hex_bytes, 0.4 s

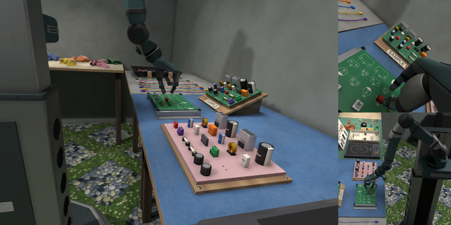R 9 170 762, 5 100 3, 97 -5 23, 7, tips 15 31 124, 16 63 126, 7 42 73. Base. Camera 1044, 3 33 94, 100 -8 0

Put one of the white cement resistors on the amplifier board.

77B8D57788597FE84AED880080080080080080080180E80E800800800
